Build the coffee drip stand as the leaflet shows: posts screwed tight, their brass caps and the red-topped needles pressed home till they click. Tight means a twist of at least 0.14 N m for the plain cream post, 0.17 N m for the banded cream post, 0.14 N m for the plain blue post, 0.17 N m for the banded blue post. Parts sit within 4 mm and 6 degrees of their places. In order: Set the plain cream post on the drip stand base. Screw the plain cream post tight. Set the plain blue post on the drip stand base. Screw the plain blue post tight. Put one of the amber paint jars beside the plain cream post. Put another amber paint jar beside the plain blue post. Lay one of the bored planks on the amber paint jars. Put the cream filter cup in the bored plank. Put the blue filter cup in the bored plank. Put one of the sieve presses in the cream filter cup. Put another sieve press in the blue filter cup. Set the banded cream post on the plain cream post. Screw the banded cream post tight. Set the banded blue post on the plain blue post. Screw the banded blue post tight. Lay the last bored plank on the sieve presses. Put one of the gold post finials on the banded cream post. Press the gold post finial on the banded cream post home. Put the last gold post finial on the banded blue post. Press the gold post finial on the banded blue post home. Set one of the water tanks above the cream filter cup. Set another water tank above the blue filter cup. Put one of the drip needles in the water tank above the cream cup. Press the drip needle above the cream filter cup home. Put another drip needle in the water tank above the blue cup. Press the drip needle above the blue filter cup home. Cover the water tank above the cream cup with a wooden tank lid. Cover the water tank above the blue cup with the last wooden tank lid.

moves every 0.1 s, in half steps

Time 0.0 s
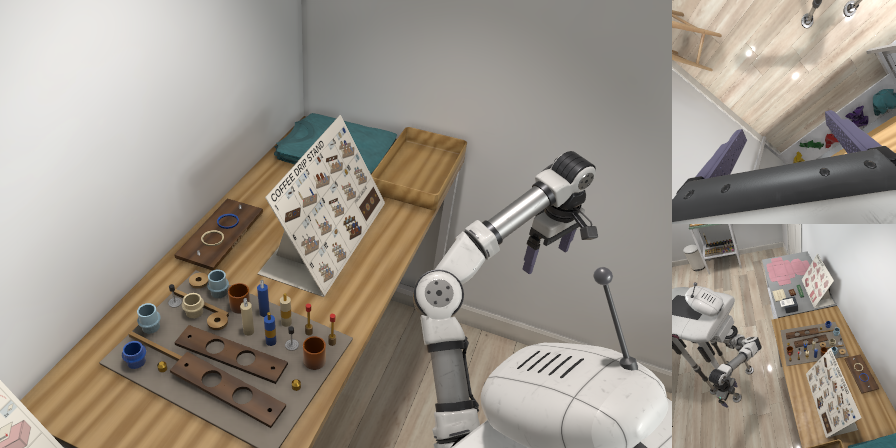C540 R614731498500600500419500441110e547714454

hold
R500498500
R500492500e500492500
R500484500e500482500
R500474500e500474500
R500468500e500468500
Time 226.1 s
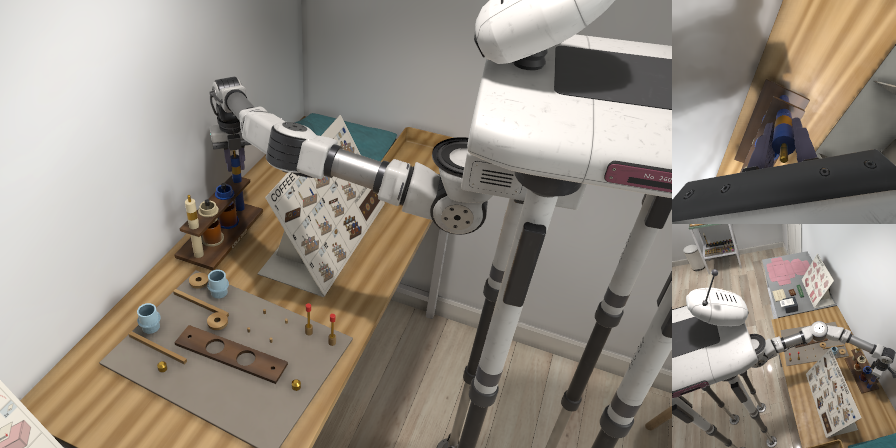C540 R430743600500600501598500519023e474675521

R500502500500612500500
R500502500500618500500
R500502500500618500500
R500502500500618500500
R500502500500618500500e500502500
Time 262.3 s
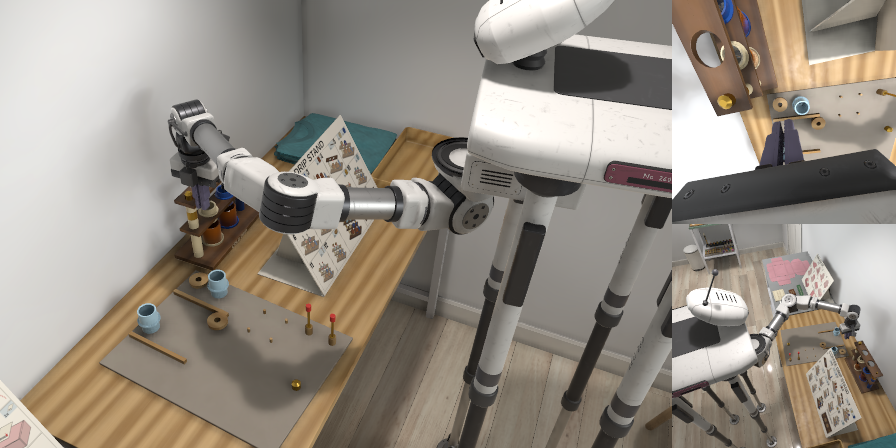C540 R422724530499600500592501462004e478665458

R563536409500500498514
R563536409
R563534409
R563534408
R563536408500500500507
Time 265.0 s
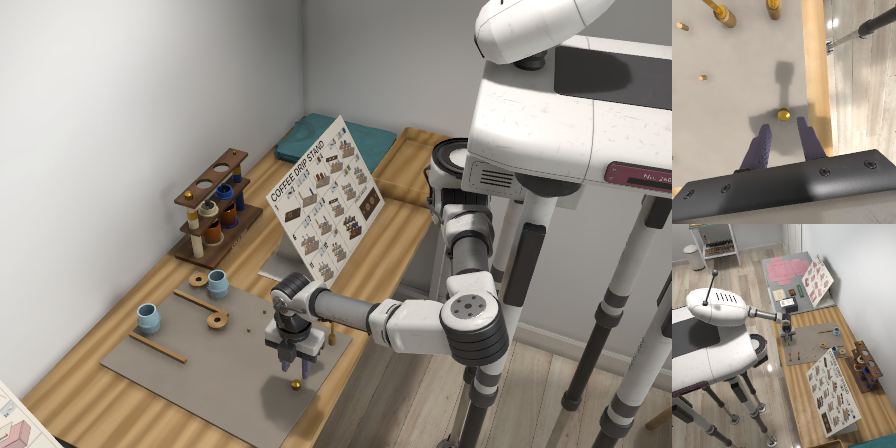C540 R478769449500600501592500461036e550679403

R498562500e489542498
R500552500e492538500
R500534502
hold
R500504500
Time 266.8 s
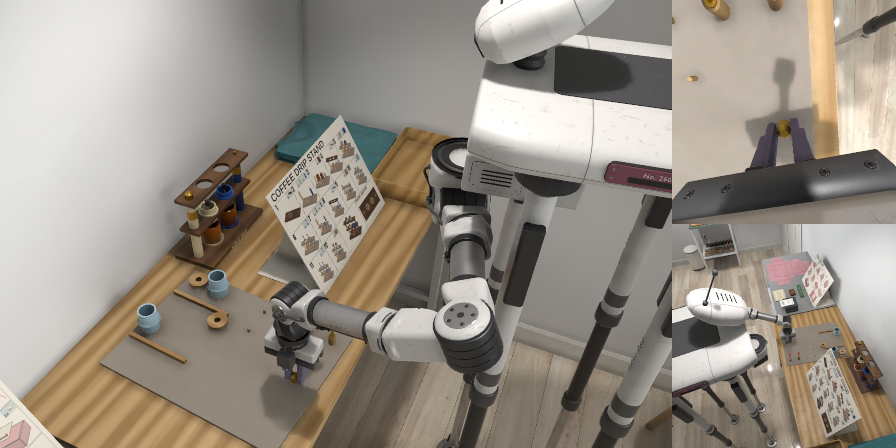C540 R477774449500600501592500461019e548681403

R473406551
R461418571
R452436585
R449448592
R448456596
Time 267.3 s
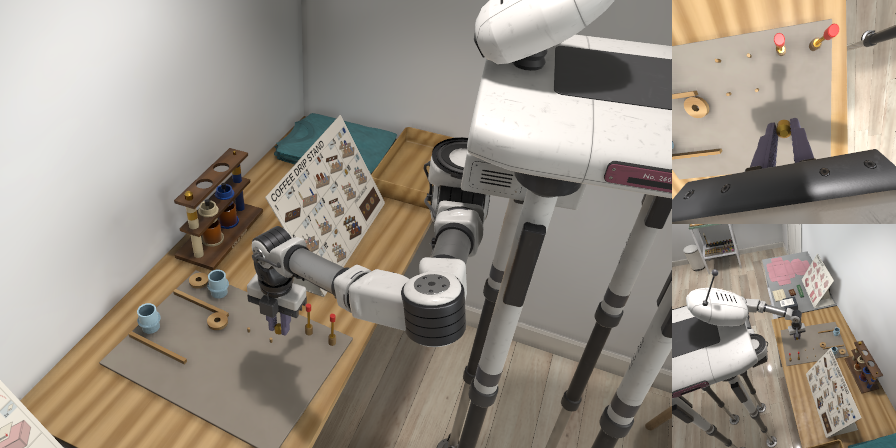C540 R467752467500600501592500461019e532671407

R449458598500502500500e399494544
R449460600
R450462602
R452462601
R454462603
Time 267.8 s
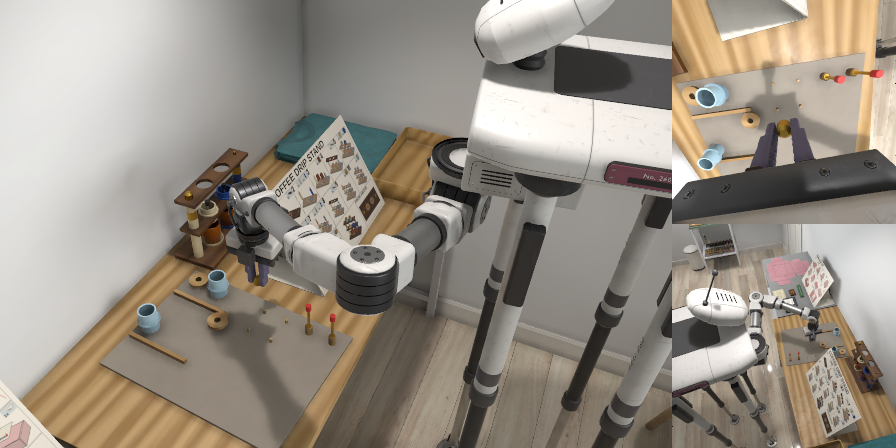C540 R454742493500600500592500460019e507669420

R456460604
R458462604
R460462604500502500500
R461464606
R463464607
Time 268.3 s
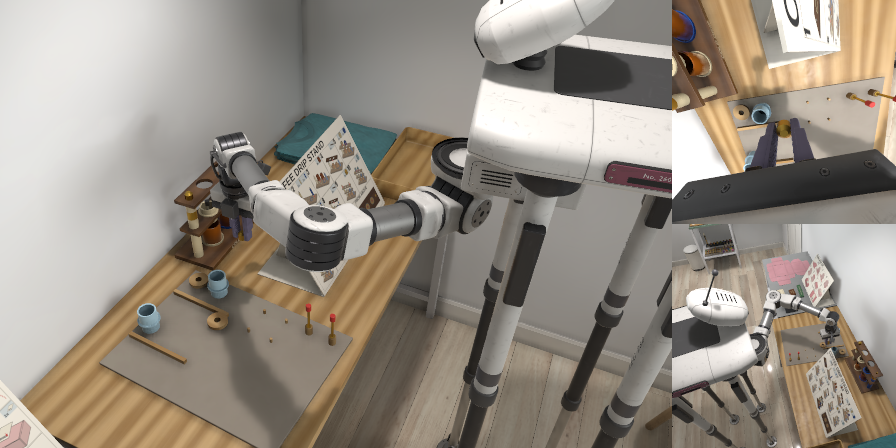C540 R444732519501600500591500459019e488665440

R465466609
R468466610
R470468610
R474468611
R477468612
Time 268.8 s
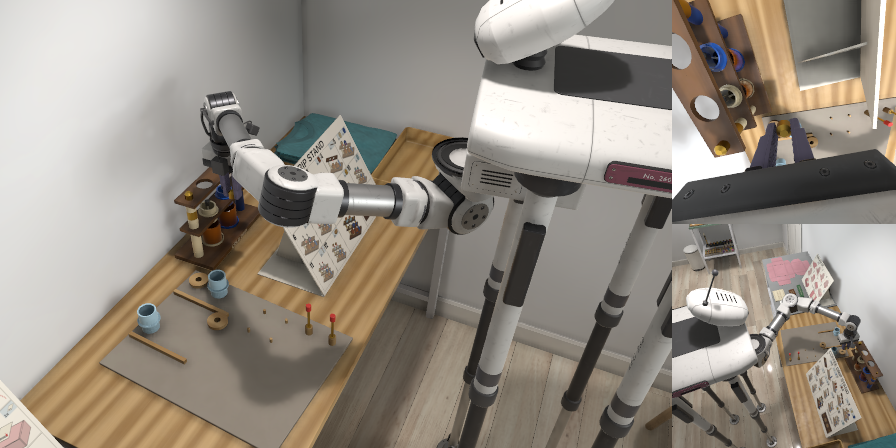C540 R436723547501600500591499459019e476663466

R477470614500502502500
R481472613
R483472615
R487472614
R490478615
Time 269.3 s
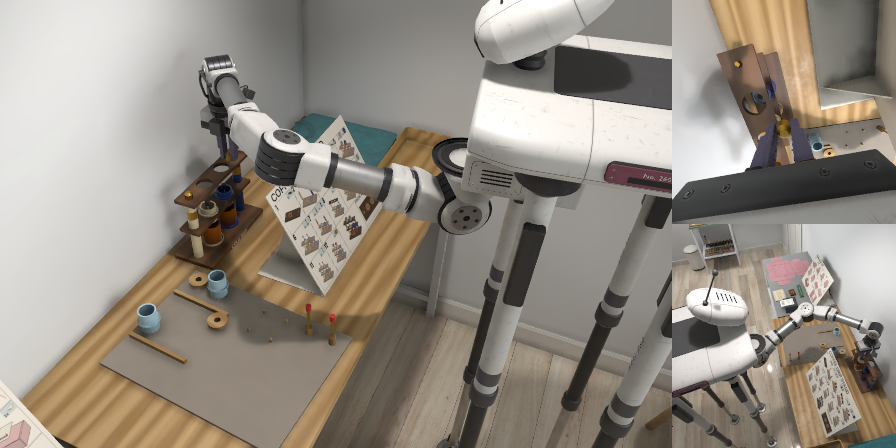C540 R431716573500600500591500458019e472662495

R492488615
R491508605
R493528584500502502500
R495536550
R497532521
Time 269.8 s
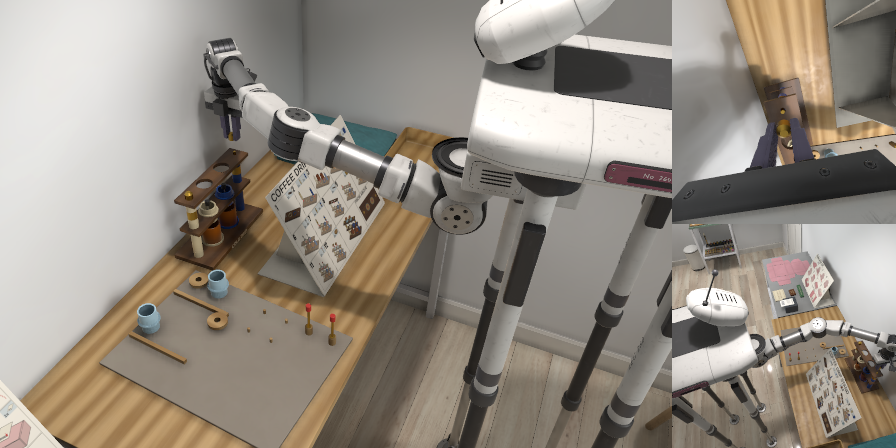C540 R430718600500600500591500457019e475667521

R499516504502500500500
R500506500
hold
hold
hold
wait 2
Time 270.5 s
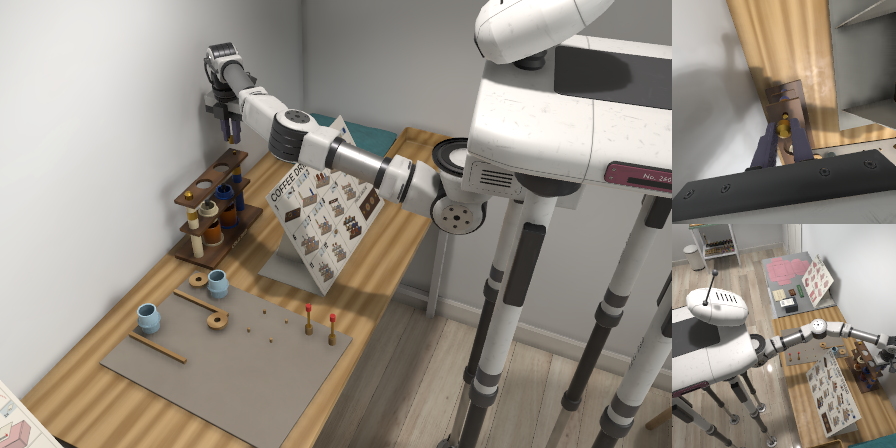C540 R429721600500600501591500457019e475668521

R502518500
R504536499
R504542499
R502532501
R500524500500500502500
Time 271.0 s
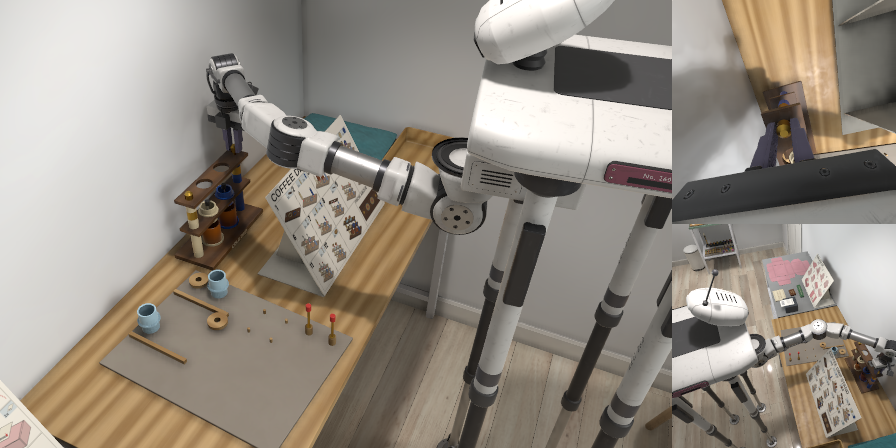C540 R430728600500600501591500457019e474672520

R500518500
R500512500
hold
hold
R500504500498500500510
R500504500498500500509
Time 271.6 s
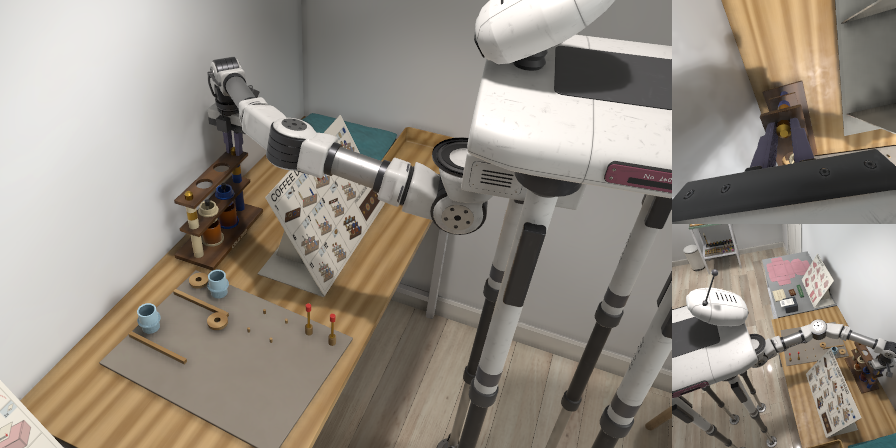C540 R430730600499600501591501457019e474672520

hold
hold
hold
R500498500
R500490500
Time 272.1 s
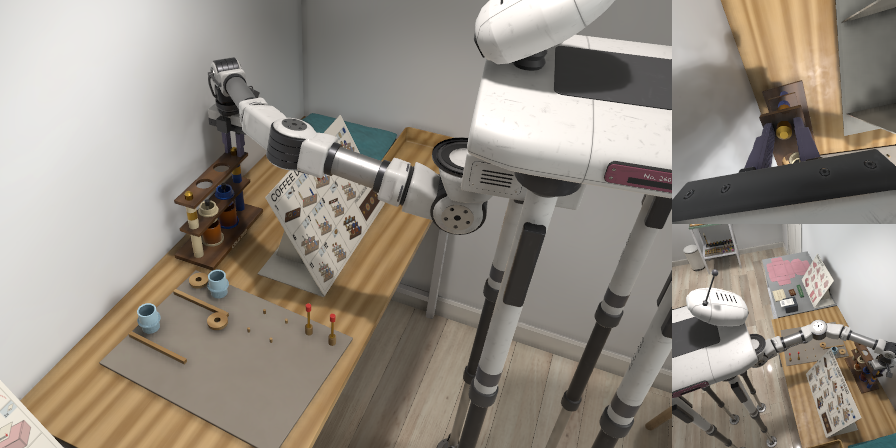C540 R430730600499600500591501457028e474673520

R500478500
R500470500
R500472498
R500482498500500498500
hold
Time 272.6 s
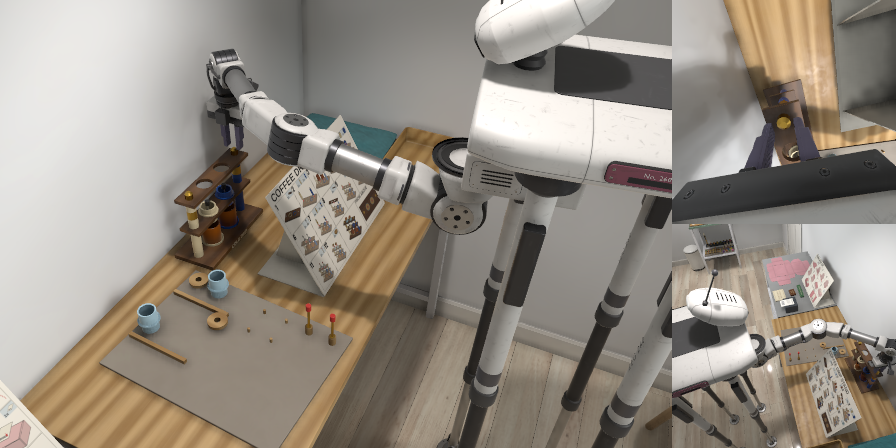C540 R430724600500600500591500458028e475670520

hold
hold
R500500502500500500472
hold
hold
hold
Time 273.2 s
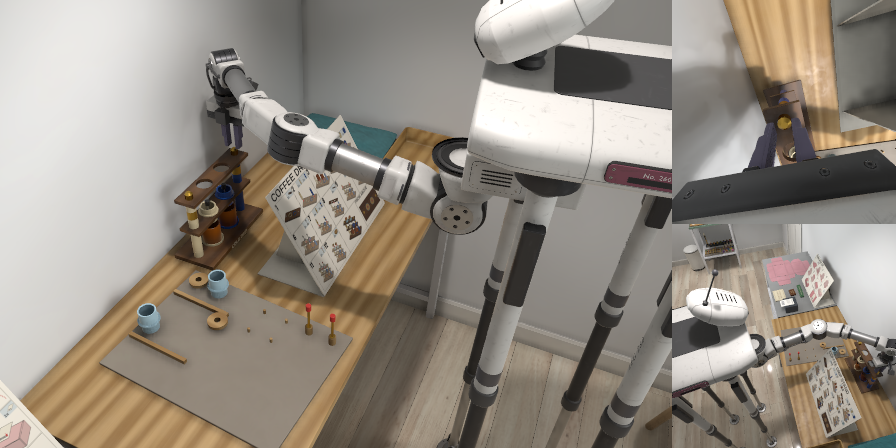C540 R430724600500600500591500458015e475670521

hold
hold
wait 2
R500504500
R500512500
R500520500
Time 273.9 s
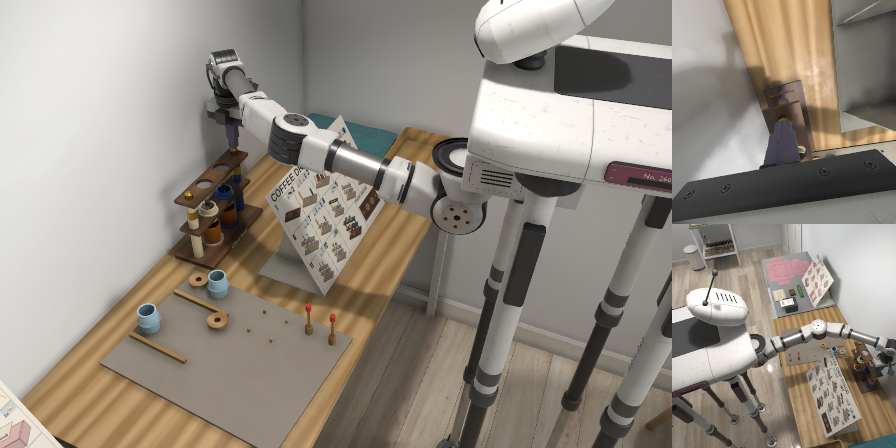C540 R430725600500600500591500458000e475671521

R500522500
R500526500
R500534500
R498536500
hold
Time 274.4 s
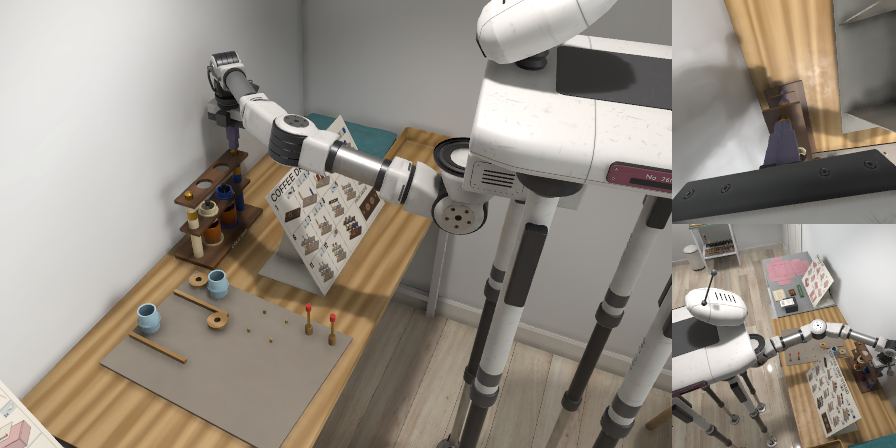C540 R430726600499600501591501458000e474671521

hold
R500514498
R499496496498500499510
R499482480498498499507
R498472455500498500512
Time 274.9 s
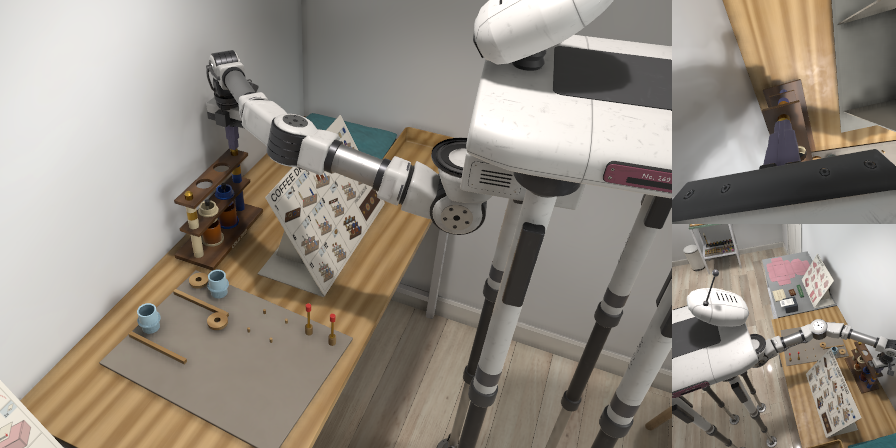C540 R430725599500600500591500458002e474670520

R497478423502496500500
R493496399500496500516
R492512385500494500500
R493516382500494500508
R495518382500494498500
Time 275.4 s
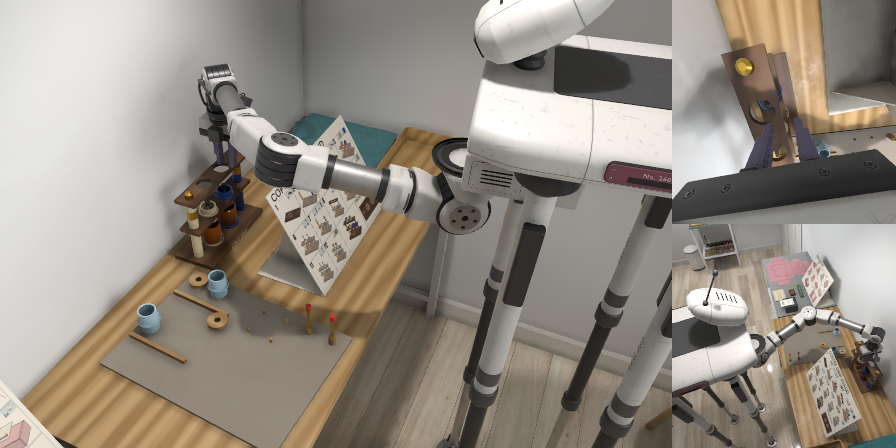C540 R429724577499600501592501461027e471666493

R495518382500494498509
R495520382500494498500
R493522382500494500508
R494524384500494500500
R494530386500494498507
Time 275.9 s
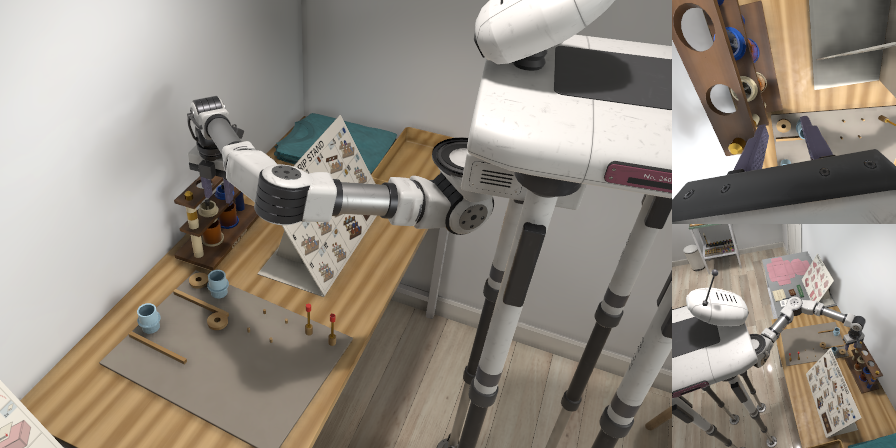C540 R427729545499600501594501466045e474667466

R495544390
R496560400500496500505
R495580417500496500500
R497592435
R498598457498498499500
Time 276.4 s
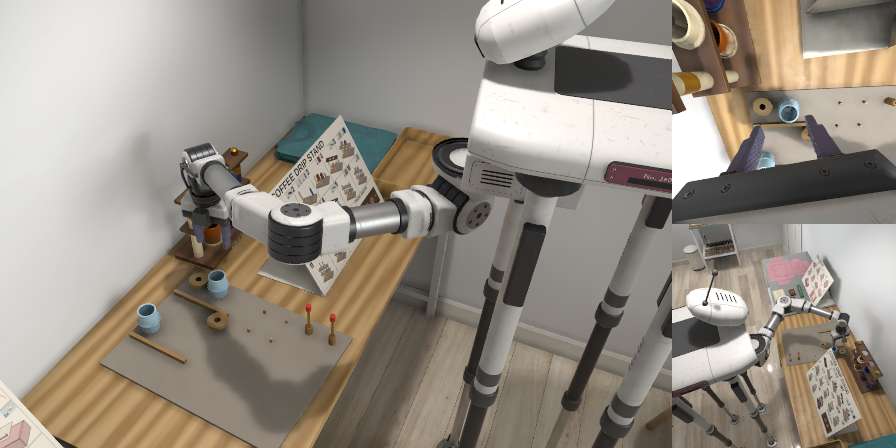C540 R426746521500600501595500470057e480674449

R500594475498498500500
R500570490
R499544496
R500518500
R500506500
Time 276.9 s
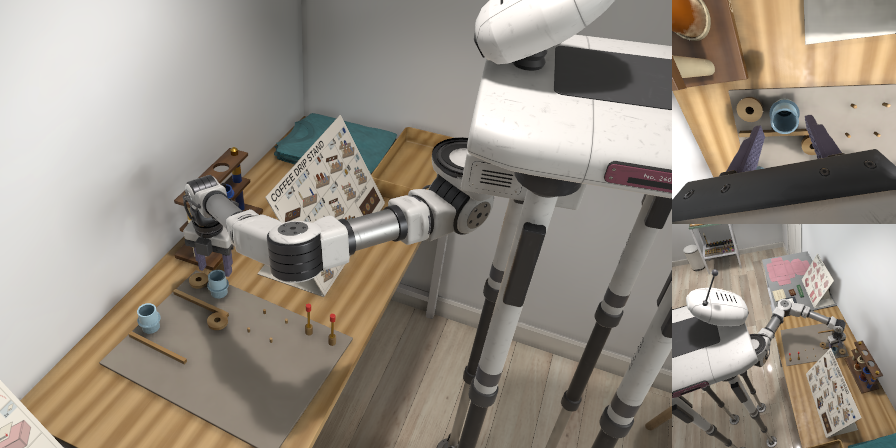C540 R426761518500600500596500470057e480682448

hold
hold
hold
R500512500
R500528500
R502540500
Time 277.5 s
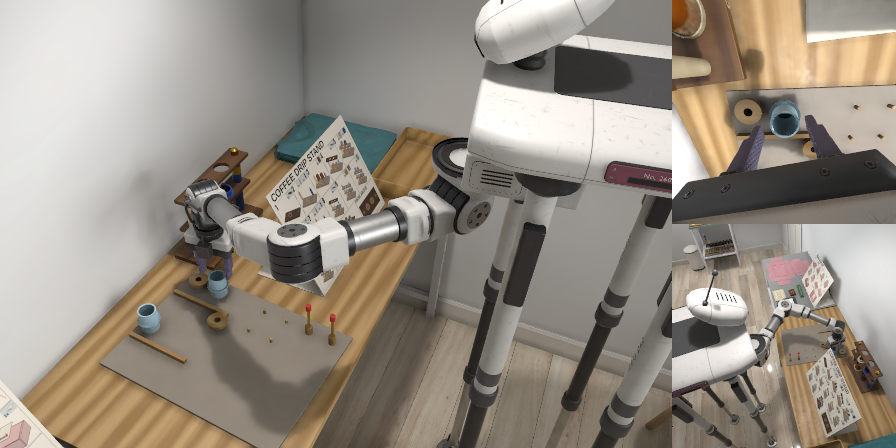C540 R426764518500600500596500470057e480683448

R502542500
R500534500502500500500
R498522500
R500510498
hold
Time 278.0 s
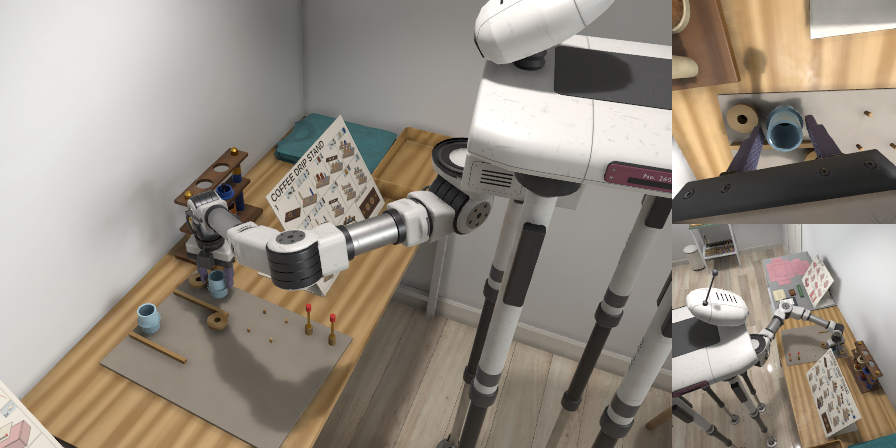C540 R426771518500600501596500470057e480687448

hold
R500500500500500500480
hold
hold
hold
hold
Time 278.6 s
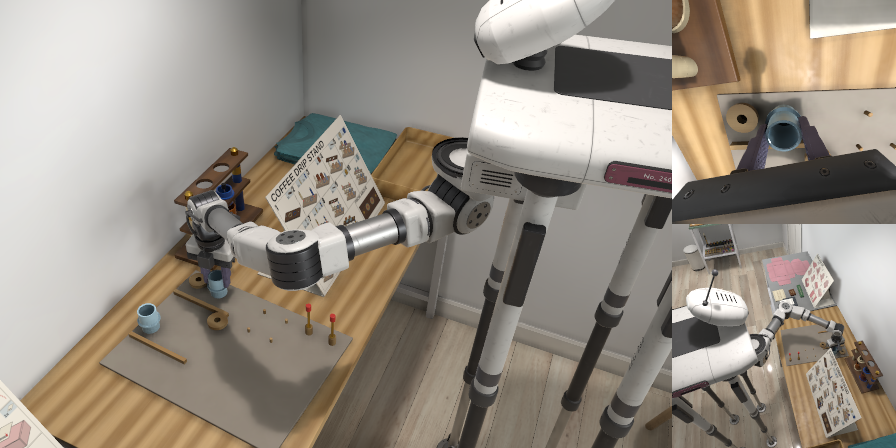C540 R426771518500600501596500470041e480687448

hold
hold
R500500500500500500496
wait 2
R500478500500500500505
R500450502
R499416504
R498396509
R495384515
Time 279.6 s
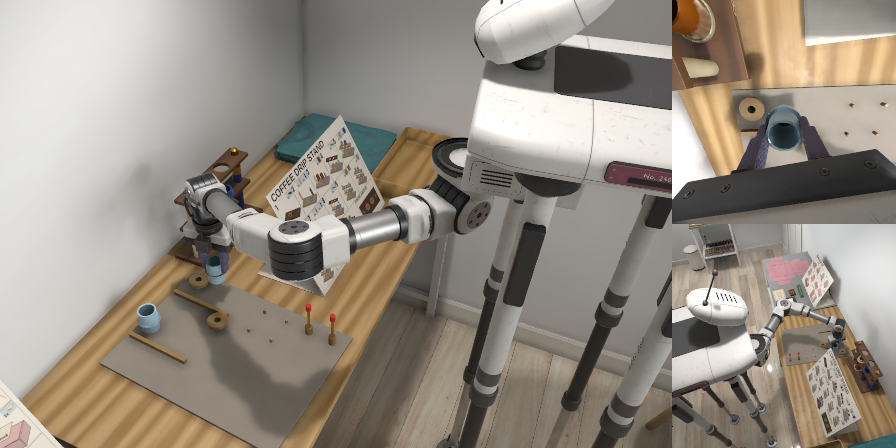C540 R426756518500600501596501471040e481679448

R493384524500502498500
R492388537
R488392548500504500500
R486402563500504500500
R481412576500504500500
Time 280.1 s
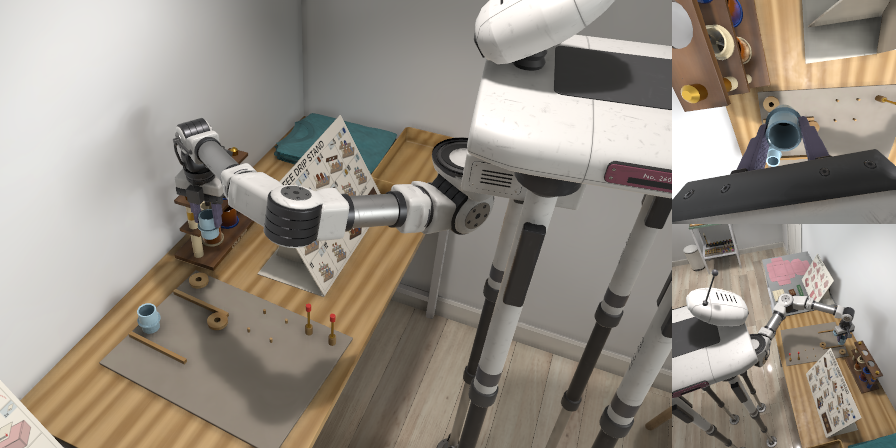C540 R423728529500600501595500468040e479666456

R480428591500506500500
R478438600500506500500
R475450606500506502500
R475458606500506502500
R477482598500506502500
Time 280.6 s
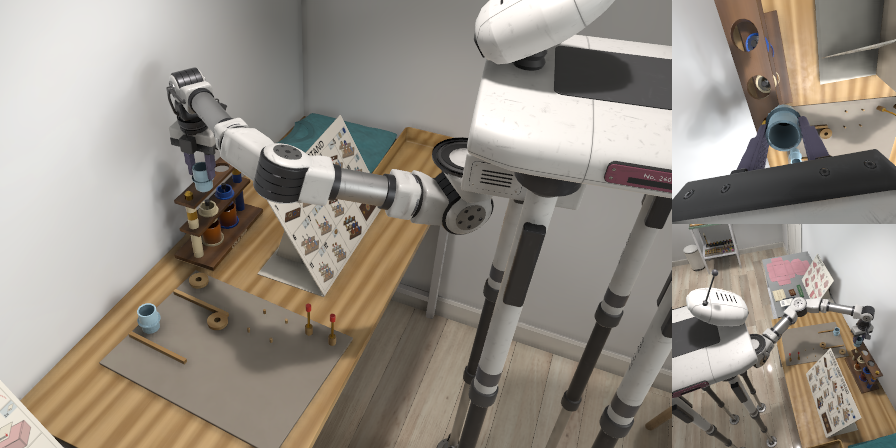C540 R418714551500600501593500464040e473662481

R480502583500506500500
R487520552
R493524524
R497518505
hold
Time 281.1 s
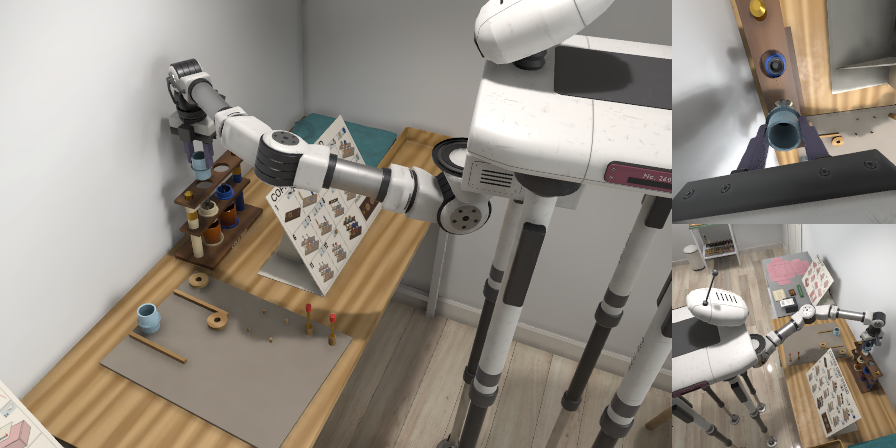C540 R415716566500600501592500461040e471665494

hold
hold
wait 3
R500514502500500502500
R502530501
R502534500
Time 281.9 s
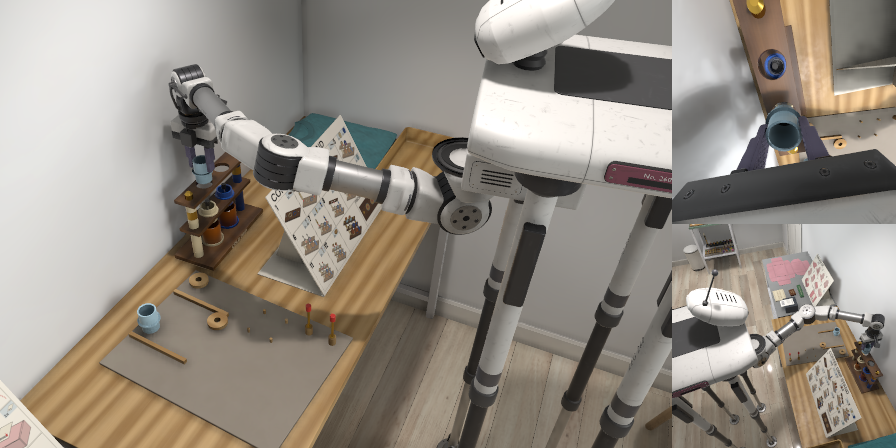C540 R415720566500600501592501461040e471666493

R500528500
R500530500
R500536500
R500534500
R500526500
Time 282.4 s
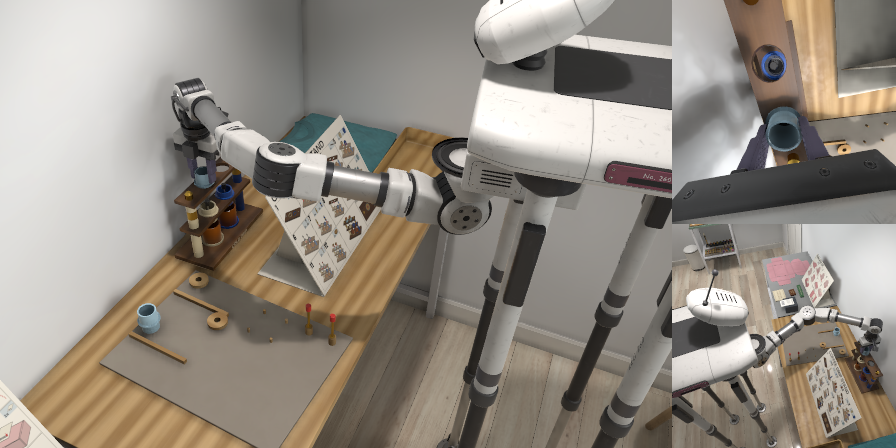C540 R415727566500600501592501461040e470670493

R500514500
hold
hold
hold
R500502500500500500513
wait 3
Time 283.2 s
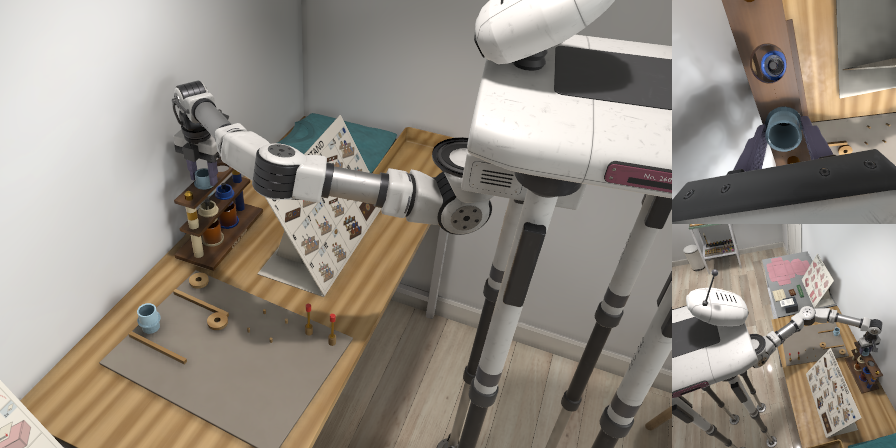C540 R415729566499600501592501461052e470671492

hold
hold
R500496500
R500478500
R500460498
R497450488
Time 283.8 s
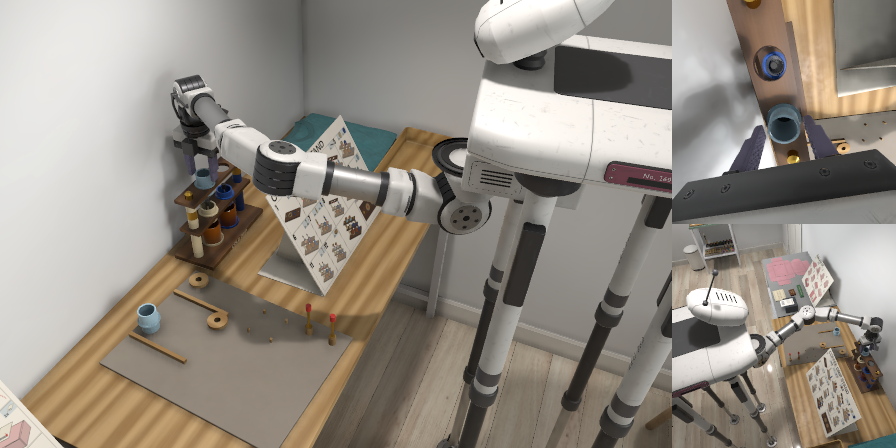C540 R415725566499600501592501461053e470669492

R492456475
R482478447
R474504422
R467528403
R467538401500502500504
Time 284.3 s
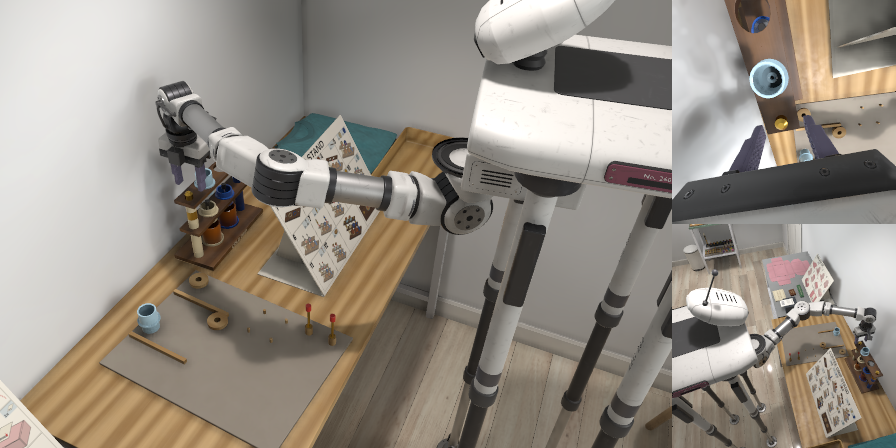C540 R409723548499600501592501461053e471667482

R467544401
R469546402
R469548402
R469548402
R467548401
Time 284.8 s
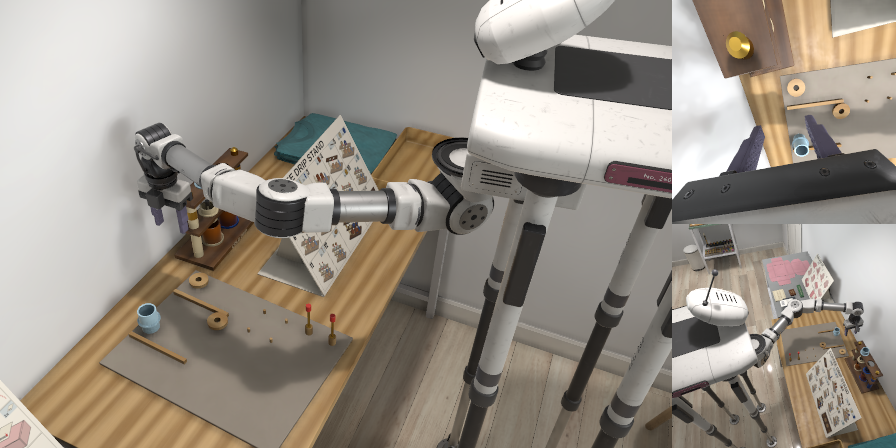C540 R402735523499600501592501460057e473673468

R467546403
R467548403498502499500
R469550402
R470558406
R472562412
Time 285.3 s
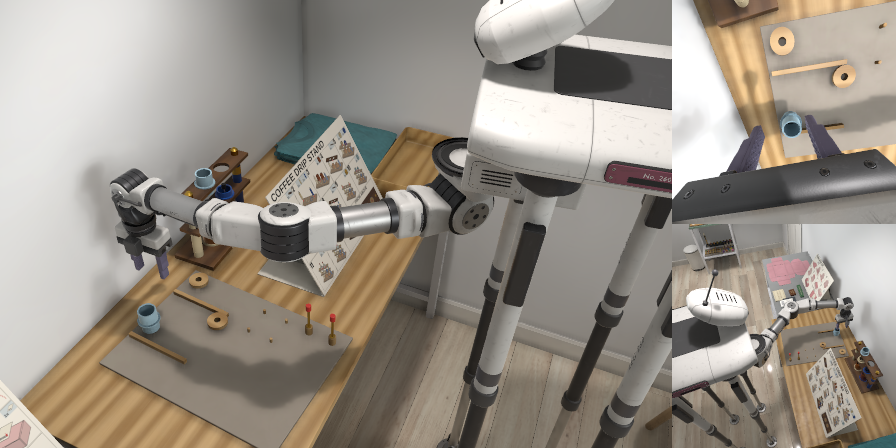C540 R394748499500600500591500459057e475681460

R477566427
R481566445
R489552470
R495536487
R499516496
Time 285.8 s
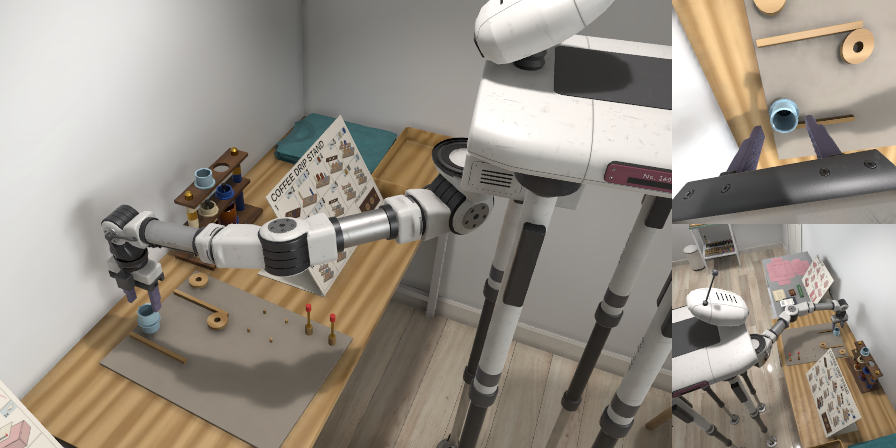C540 R390761489500600500591500459057e475689459

hold
hold
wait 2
R500514500
R500528502
R500540502
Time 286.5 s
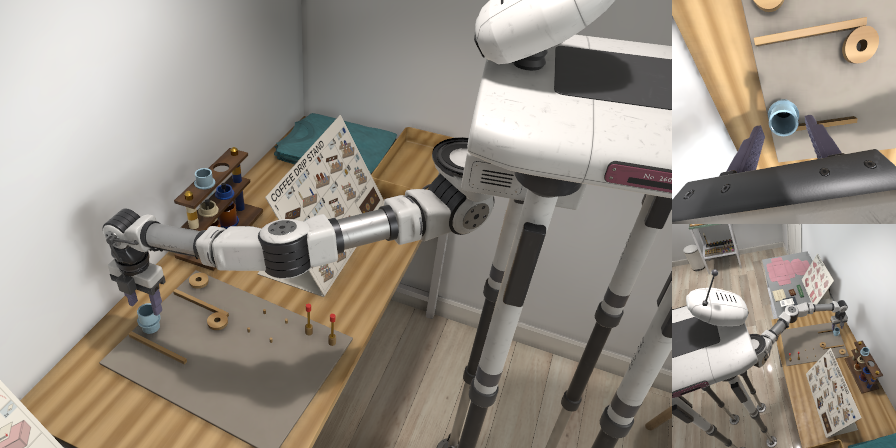C540 R390763489500600500591500459057e475690459

R499540502
R500534500
R500522500
R500510500
hold
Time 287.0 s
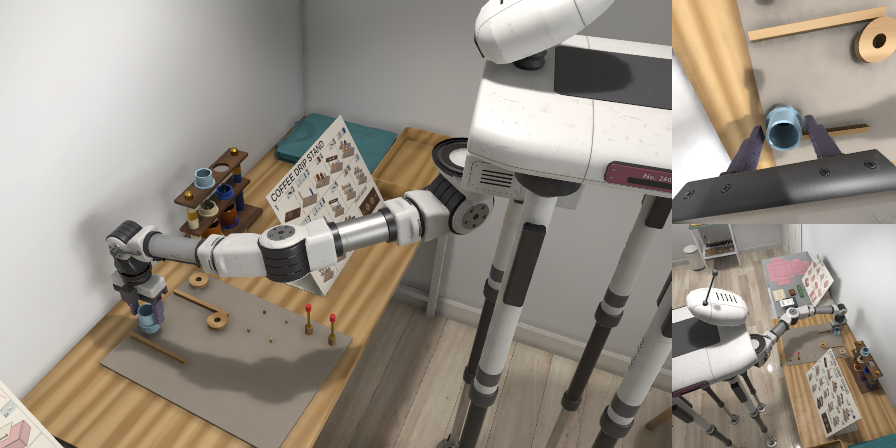C540 R390771489500600500591500459057e475694460

hold
R500500500500500500480
hold
hold
hold
hold
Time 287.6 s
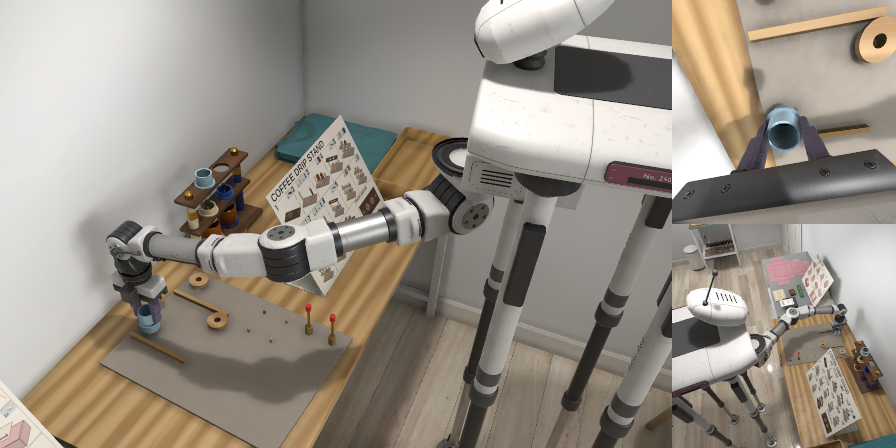C540 R390771489500600500591500459041e475694460

hold
hold
R500500500500500500496
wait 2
R500478500500500500505
R500454502
R501422504
R501402506
R505390511
